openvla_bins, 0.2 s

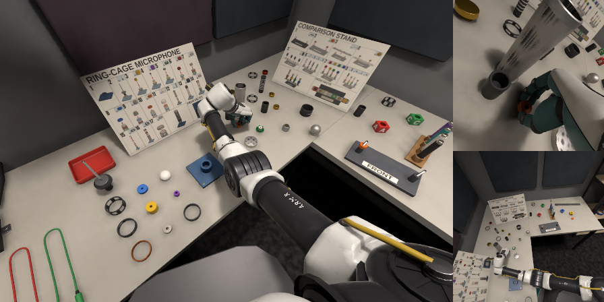R 52 -122 833, -2 61 79, 81 -45 37, 18, tips 15 30 124, 24 62 125, 6 63 125, -10 40 62, -21 39 56. Base. Head -18 48. Camera 596, 2 -62 -79

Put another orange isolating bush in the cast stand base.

129 121 118 128 128 128 8 128 128 128 128 128 128 128 128 128 128 128 127 128 128 127 128 128 128 128 128
